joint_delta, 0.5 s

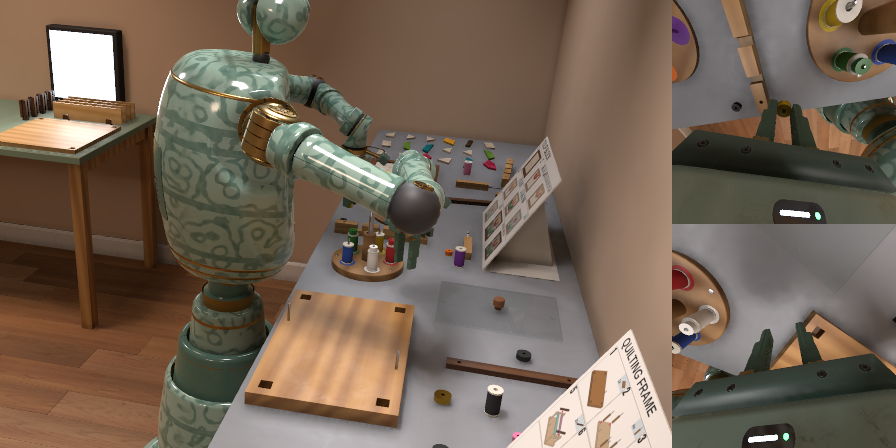R joints 80 47 -89 124 107 -106 87, 379 -180 110, 0 -1 -100, 40 -92 1, 33. L joints 81 51 -92 133 106 -105 70, 337 185 114, -1 0 -100, -72 -70 0, 19. Torso joints 332. Base. Camera -118 -1552 778, 22 90 -38, 98 -21 6

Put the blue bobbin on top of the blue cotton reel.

R467675515592471537403500 L521377508420541473389495
